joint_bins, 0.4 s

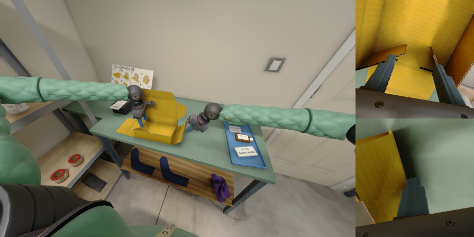R joints 84 31 -100 115 -94 47 -101, 627 111 904, -4 56 -83, 4 -83 -56, 0. L joints 107 73 -121 123 87 -72 -32, 609 401 918, 2 -4 -100, -99 -16 -1, 58. Torso joints 676. Base. Head 17 41. Camera 140 25 1443, 71 22 -67, 29 -96 0

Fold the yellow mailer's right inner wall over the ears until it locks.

143 109 124 123 129 155 147 0 128 128 128 128 128 128 128 138 128 128 128 128 128 128
